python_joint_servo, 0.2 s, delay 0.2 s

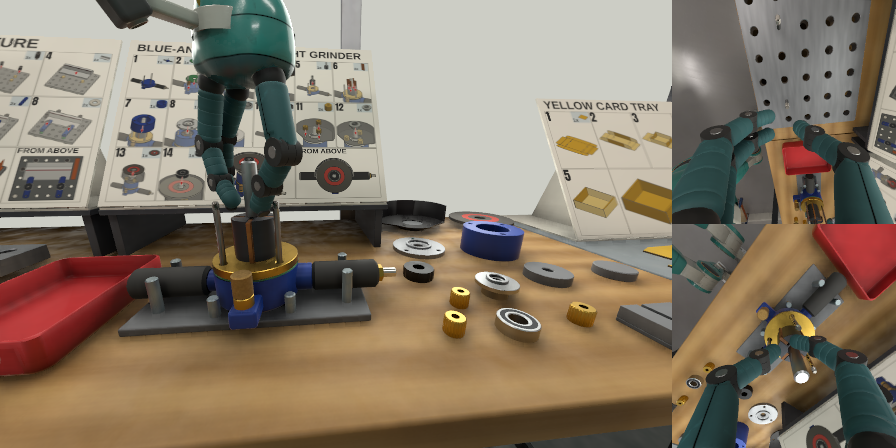R joints 120 38 -71 107 96 -90 51, 409 41 116, 5 5 -100, 70 71 7, 34, tips 0 -12 145, 12 14 144, -12 64 147. L joints 114 118 -74 113 -69 98 14, 372 453 195, 0 0 -100, 98 -17 0, 19, tips 0 19 145, 12 -18 146, -12 -18 147. Torso joints 396. Base. Head -6 16. Camera 190 -10 150, 96 -10 -27, -11 -99 0
right.servo_j([2.086, 0.656, -1.246, 1.872, 1.684, -1.571, 0.887])
right.gripper.move(0.034)
right.move_thumb(0.000, -0.012, 0.145)
right.move_index(0.012, 0.014, 0.144)
right.move_middle(-0.012, 0.064, 0.147)
left.servo_j([1.985, 2.056, -1.296, 1.977, -1.204, 1.713, 0.236])
left.gripper.move(0.019)
left.move_thumb(0.000, 0.019, 0.145)
left.move_index(0.012, -0.018, 0.146)
left.move_middle(-0.012, -0.018, 0.147)
torso.move(0.396)
base.move(0.000, 0.000, 0.000)
head.move(-0.107, 0.276)

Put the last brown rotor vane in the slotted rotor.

right.servo_j([2.152, 0.668, -1.184, 1.830, 1.766, -1.640, 0.866])
right.gripper.move(0.035)
right.move_thumb(0.000, -0.013, 0.146)
right.move_index(0.012, 0.013, 0.145)
right.move_middle(-0.012, 0.063, 0.147)
left.move_thumb(0.000, 0.020, 0.145)
left.move_index(0.012, -0.019, 0.146)
